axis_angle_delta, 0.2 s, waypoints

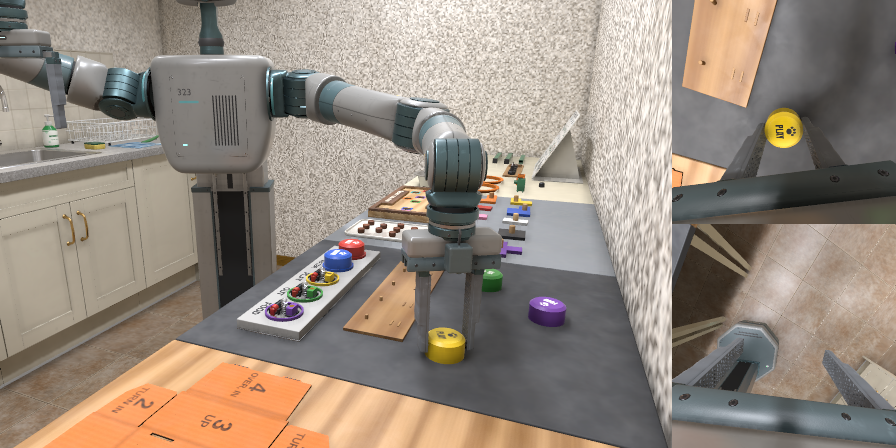R 441 -279 316, 0 0 -100, 0 -100 0, 128. L 759 481 23, 0 1 -100, -9 100 1, 56. Base. Camera 1416 322 387, -96 0 -27, 0 100 0

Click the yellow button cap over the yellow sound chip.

right position: 0.0 0.0 0.0
left position: -0.1 -0.1 0.8; gripper: 4.6
base: 0.0 0.0 0.0
